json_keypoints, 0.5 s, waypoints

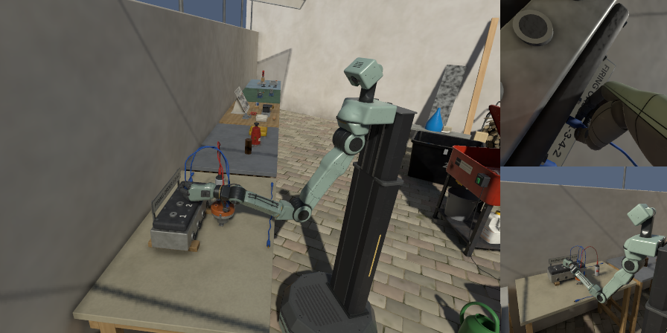R 822 -147 200, 47 -88 -3, 88 46 8, 8, tips 19 37 148, 31 66 150, 8 63 149, -13 50 71. Base. Camera 887 1122 870, -26 -88 -40, -96 27 4
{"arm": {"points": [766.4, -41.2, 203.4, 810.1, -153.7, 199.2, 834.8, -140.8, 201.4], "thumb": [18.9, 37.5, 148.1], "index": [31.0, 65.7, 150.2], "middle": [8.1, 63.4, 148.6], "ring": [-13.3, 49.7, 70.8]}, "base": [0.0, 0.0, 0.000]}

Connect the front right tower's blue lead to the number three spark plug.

{"arm": {"points": [764.6, -41.4, 190.4, 811.7, -152.1, 186.5, 829.4, -142.9, 188.1], "thumb": [25.7, 85.7, 123.9], "index": [24.1, 38.1, 137.3], "middle": [5.8, 41.9, 136.6], "ring": [-13.3, 51.5, 67.3]}, "base": [-0.2, 0.0, -0.001]}
